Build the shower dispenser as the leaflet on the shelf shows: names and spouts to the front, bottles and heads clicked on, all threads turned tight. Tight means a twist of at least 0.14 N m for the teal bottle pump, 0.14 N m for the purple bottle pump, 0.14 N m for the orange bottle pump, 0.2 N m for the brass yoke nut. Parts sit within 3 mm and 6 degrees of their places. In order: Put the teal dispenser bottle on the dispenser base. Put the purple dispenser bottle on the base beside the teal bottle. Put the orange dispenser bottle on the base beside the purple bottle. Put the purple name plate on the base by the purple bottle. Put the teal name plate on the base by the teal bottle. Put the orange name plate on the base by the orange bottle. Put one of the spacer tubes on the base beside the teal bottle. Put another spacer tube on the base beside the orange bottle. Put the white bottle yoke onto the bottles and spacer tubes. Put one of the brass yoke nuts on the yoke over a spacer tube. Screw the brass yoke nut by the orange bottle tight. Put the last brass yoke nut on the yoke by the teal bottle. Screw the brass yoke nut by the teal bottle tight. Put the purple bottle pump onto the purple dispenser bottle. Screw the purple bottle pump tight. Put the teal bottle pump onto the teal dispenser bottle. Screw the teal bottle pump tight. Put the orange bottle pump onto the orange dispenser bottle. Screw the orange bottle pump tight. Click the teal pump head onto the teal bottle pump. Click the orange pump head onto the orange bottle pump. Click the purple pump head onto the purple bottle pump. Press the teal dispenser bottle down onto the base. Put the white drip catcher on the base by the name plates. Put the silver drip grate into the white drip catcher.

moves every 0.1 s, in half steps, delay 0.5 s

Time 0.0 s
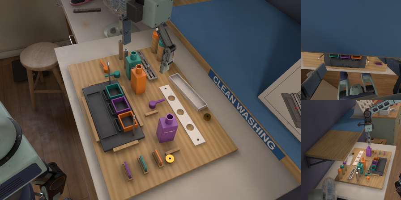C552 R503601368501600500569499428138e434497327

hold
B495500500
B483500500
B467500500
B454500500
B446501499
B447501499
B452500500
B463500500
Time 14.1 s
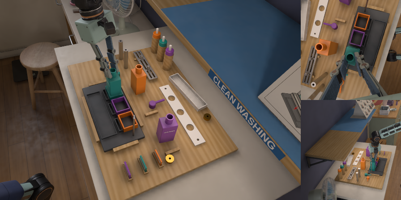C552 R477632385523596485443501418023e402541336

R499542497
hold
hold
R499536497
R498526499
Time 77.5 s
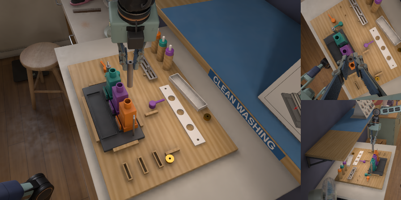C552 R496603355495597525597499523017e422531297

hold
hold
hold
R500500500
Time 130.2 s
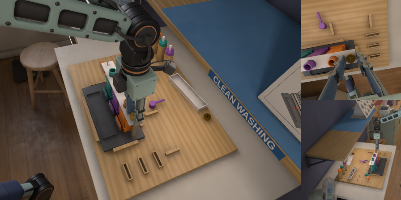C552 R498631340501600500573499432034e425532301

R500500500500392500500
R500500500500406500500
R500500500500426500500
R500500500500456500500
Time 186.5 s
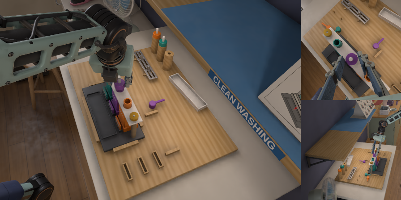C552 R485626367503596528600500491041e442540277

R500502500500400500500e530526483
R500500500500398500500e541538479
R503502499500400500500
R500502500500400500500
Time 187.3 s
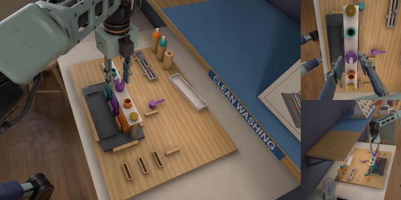C552 R486626368501600499557500582041e457553285

R500500500500400500500
R501500498500400500500
R500500500500404500500e521532499
R500500500500420500500
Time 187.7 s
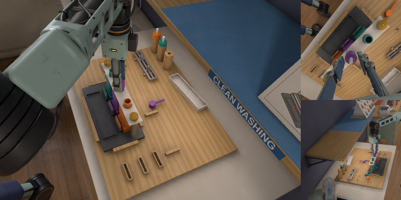C552 R486626368501600499484501599041e463560284

R500502500499438502500
R498500499500448500500
R499500502500452500500e524544505
R500500500500468500500e530560507
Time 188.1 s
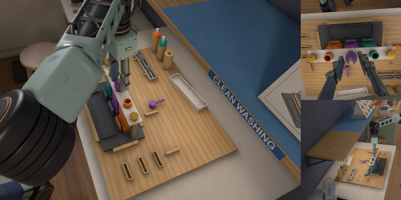C552 R486626368501600500421501562041e468567283

R502504501500488500500
hold
hold
R500500500499500502485
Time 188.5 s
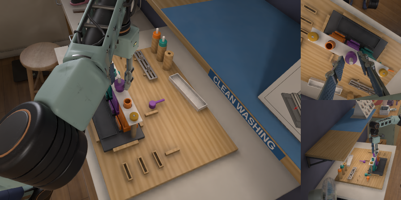C552 R486626368501600500404502528041e471573283

R500500500500510500500
R500500500500524500500
R500500500500548500500
R500500500500574500500
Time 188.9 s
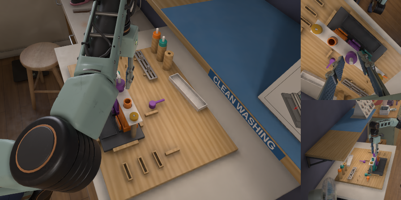C552 R486626368501600500402501518041e473577284

R500498500500590500492
R500498500500592500500
R500498500500592500500
R500498500500592500500
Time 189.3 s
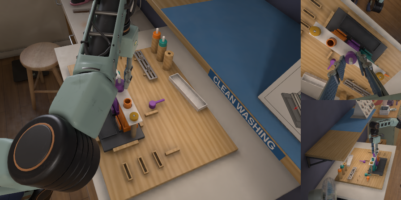C552 R486627368501600500405501530033e472575284

R500498500500592500500
R500498500500592500500
R500498500500592500500
R500498500500592500500
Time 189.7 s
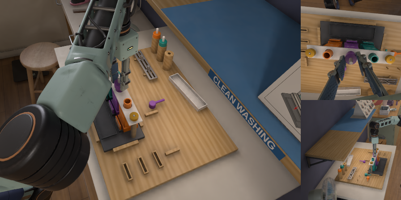C552 R486627368501600500443501582032e468568283

R500498500500592500500
R500496500500592500500
R500496500500590500500
R499496502500592500500
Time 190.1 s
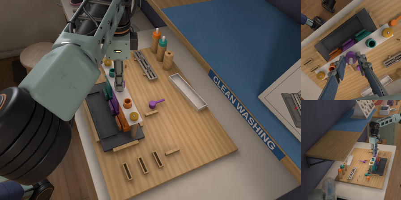C552 R486627368501600500518500598032e463560283

R499496502500592500500
R499496502500592500500
R498496499500592500500
R498496499500592500500
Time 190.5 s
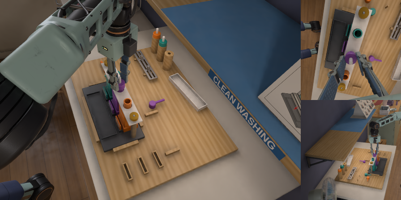C552 R486627368501600500577499564032e457553285

R499496502500592500500
R499496502500592500500
R499496502500592500500
R498496499502592501500
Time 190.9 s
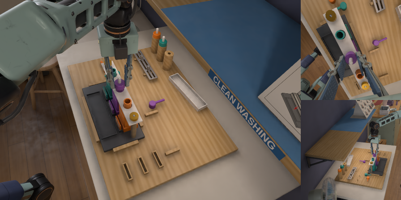C552 R486627368501600500600499509032e450546288

R498496499502592501500
R500496500500592500500
R500496500500592500500
R500496500500592500500
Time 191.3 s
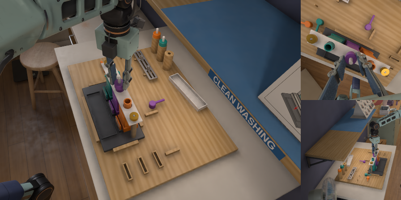C552 R486627368501600500582499443032e443542293

R500496500500592500500
R500496500500590500500
R500496500501592498500
R500496500501594498500
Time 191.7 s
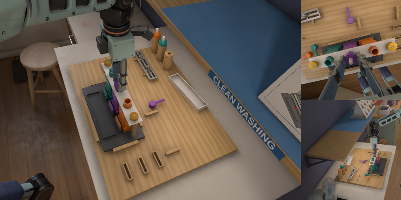C552 R486627368501600500518500402032e438539296

R500496500500594500500
R500496500500592500500
R500496500498590499500
R500496500498590499500
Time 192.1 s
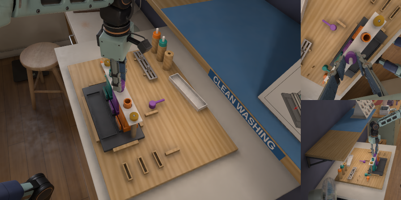C552 R486627368501600500459500409032e434537300

R500496500500588500500
R498496499500582500500
R498496499500566500500
R498496499500534500500
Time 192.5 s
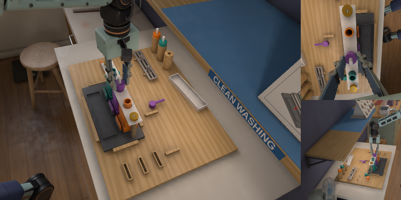C552 R486627368501600499410501457032e431536303

hold
hold
R498496499500482500510
R498496499503458499509
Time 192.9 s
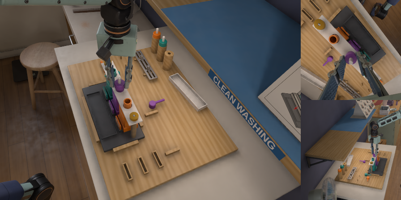C552 R486627368501600499402501518032e428535306

R498498499502426501500
R498502499500400500500e516502485
R500502500500390500500
R501500498500388500500
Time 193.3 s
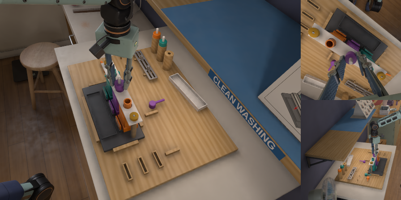C552 R486627368501600499402501522034e428535306

R500502500500388500500
R500502500500390500500
R500500500500388500500e521508483
R500500500500386500500
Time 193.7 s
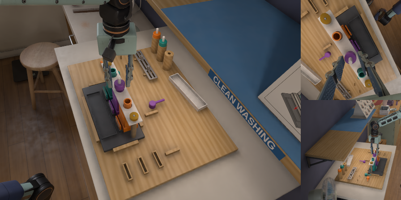C552 R486626368501600500406501466041e430535303

R502500501500388500500
R500500500498388499500e523510484
R500500500498388499500
R500500500499388502500
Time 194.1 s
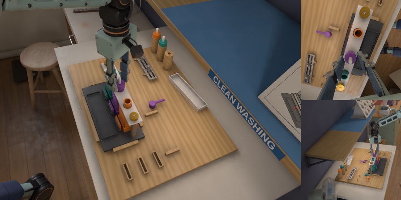C552 R486627368501600500463500407041e433536300

R500500500500388500500
R500500500500388500500e527516480
R498500499500388500500
R500502500500388500500
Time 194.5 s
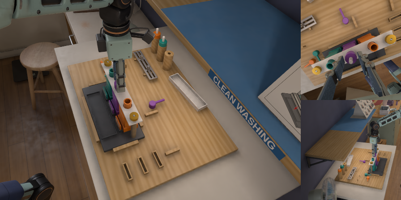C552 R486627368502600499555499416041e438538296

R500500500500386500500
R500500500499386502500e535526481
R500500500500388500500
R500502500500388500500e535530483
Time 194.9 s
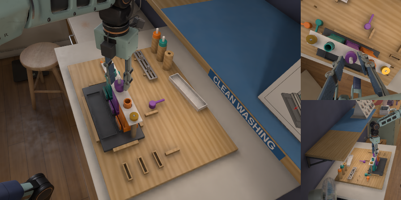C552 R486627368501600500597499475041e443541292

R500500500498388499500
R502500501500388500500
R500500500500388500500e533534487
R500500500500390500500
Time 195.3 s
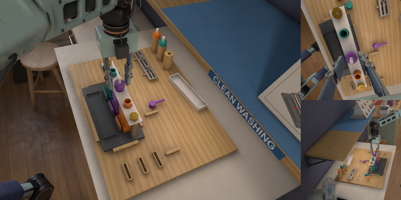C552 R486627368501600500576499565041e450546288

R500502500500388500500
R498500499500388500500e530536492
R498500499500390500500
R502500501500394500500
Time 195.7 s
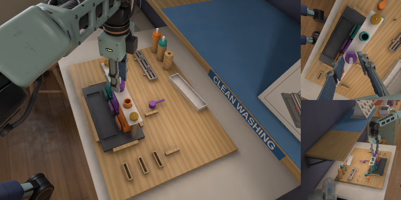C552 R486627368501600500501500600041e457553285

R502500501500422500500
R500500500500452500500
R498502499500466500500e520528500
R497502501498468499500e543572507
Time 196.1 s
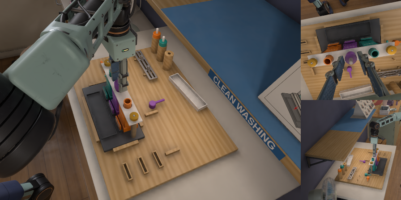C552 R486627368501600500433501575041e463561283

R502502501500474500500e554602512
Re533570509
hold
R498498499498500499500
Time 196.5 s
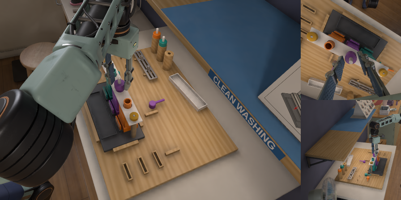C552 R486627368501600500405501531041e467566283

hold
hold
R499500502500506500484
R499500502500518500500
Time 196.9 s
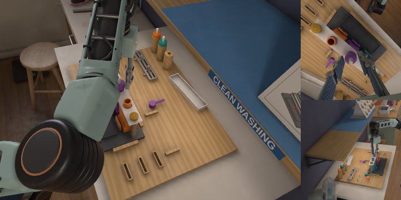C552 R486627368501600500401501517041e474580284

R500500500500536500500
R498500499500564500500
R498500499500584500500
R500500500500592500492
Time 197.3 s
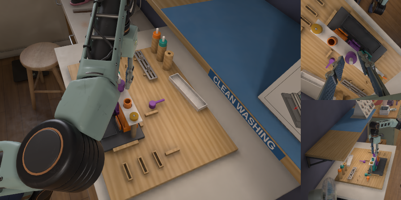C552 R486627368501600500402501517041e474579284

R500498500500590500500
R500498500500592500500
R500498500500592500500
R500498500500592500500
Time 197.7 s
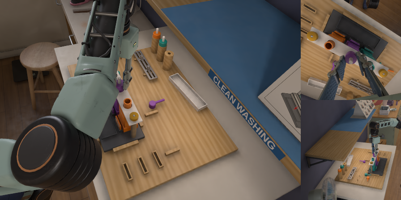C552 R486627368501600500419501559032e472575283

R500498500500592500500
R500498500500592500500
R499498502501592498500
R499498502501592498500
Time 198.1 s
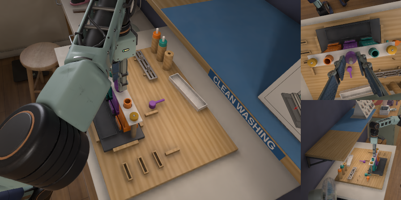C552 R486627368501600500467501594032e468567283

R499498502500592500500
R500498500502592501500
R498498499500592500500
R499498502500592500500
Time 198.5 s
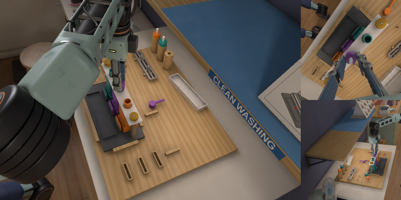C552 R486627368501600500534500594032e462560284

R499498502499592502500
R499498502500590500500
R499498502500590500500
R500498500502592501500
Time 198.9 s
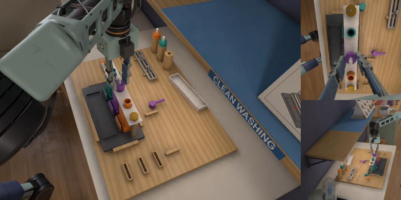C552 R486627368501600500591499542032e456552286

R500496500502592501500
R499496502500592500500
R499496502500592500500
R500496500502592501500
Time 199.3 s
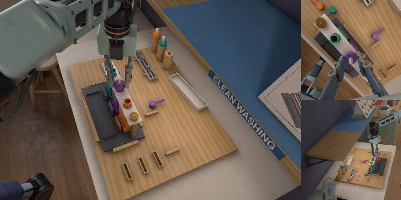C552 R486627368501600500599499483032e450546289

R500498500502592501500
R500498500500592500500
R500496500500592500500
R500496500501592498500
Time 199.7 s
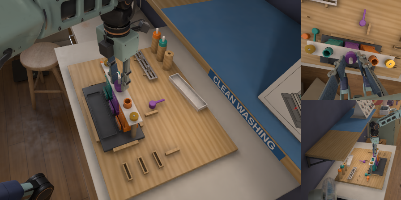C552 R486627368501600500565499424032e443541293

R500496500501592498500
R500496500500592500500
R500496500500592500500
R500496500500590500500
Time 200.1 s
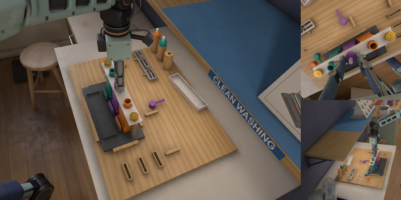C552 R486627368501600500501500400032e438538297

R498496499500592500500
R498496499500592500500
R498496499500592500500
R500496500500584500500
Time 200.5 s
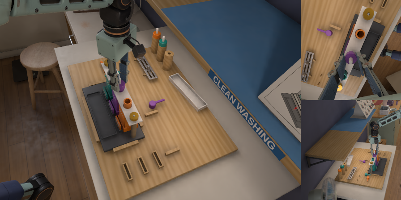C552 R486627368501600500430501428032e433536300

R500496500500572500500
R500496500500546500500
R500496500500518500500
hold
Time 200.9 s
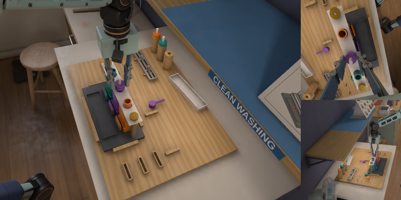C552 R486627368501600499402501481032e430535304

hold
R498496499500482500510
R498496499500458500509
R498498499500426500500
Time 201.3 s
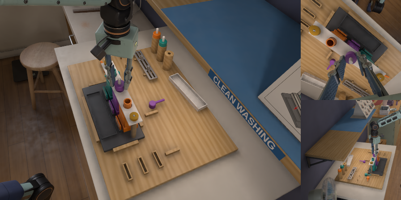C552 R486627368501600499403501525032e429535305

R498502499500402500500e517504484
R498502499499390502500
R501502498499388502500
R502500501500386500500
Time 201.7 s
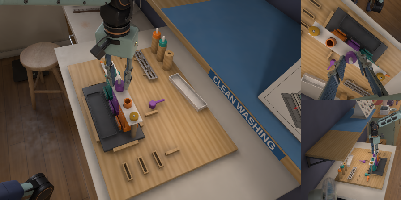C552 R486626368501600499401501511043e429535305

R500500500500386500500
R500500500500386500500e522508482
R500502500499386502500
R501500498499388502500
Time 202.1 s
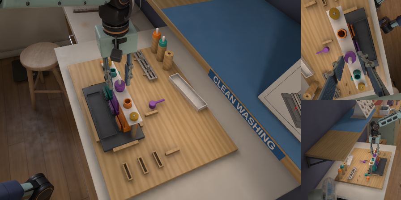C552 R486627368501600499416500446041e432536301

R500500500500388500500
R500500500500388500500e525512481
R500500500500388500500
R500500500500388500500
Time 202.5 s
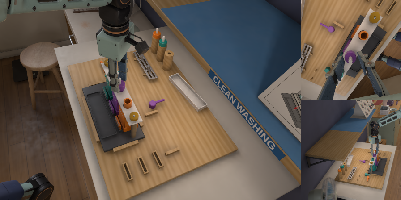C552 R486627368502600499486500401041e436538298

R497500501499388502500e528520482
R500500500499390502500
R503502499500388500500
R500500500500386500500e532524480
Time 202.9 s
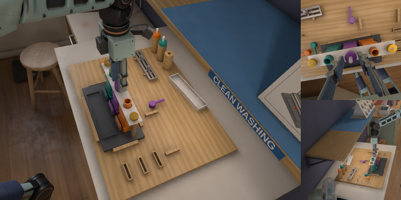C552 R486627368501600500573499431041e441540294

R499500502500386500500
R502500501500388500500
R500500500500388500500e534530485
R498502499500388500500
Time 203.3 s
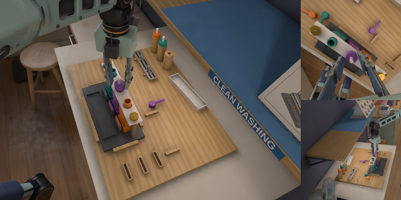C552 R486627368501600500600499498041e447544290

R500502500500386500500
R500500500500388500500e531536490
R500500500500388500500
R500500500500388500500
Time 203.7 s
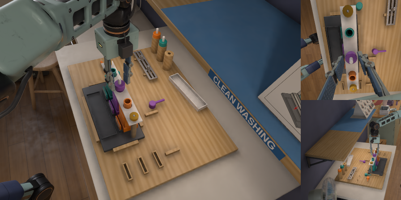C552 R486627368501600500568499574041e454550287

R500500500498388499500e530538497
R500500500498386499500
R500502500500394500500
R500500500500422500500
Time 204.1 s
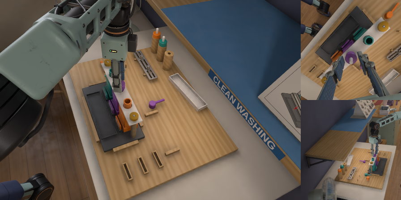C552 R486627368501600500489500599041e461557284

R500500500500454500500
R499500502499470502500e514524502
R497500501499472502500e531556504
R500502500500472500500e553606514
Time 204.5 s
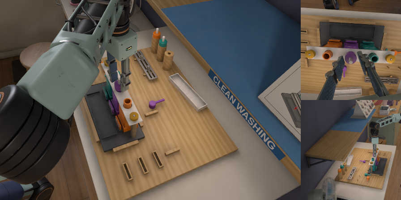C552 R486627368501600500413501550041e466565283

R503502499500482500500e543596516
hold
hold
hold
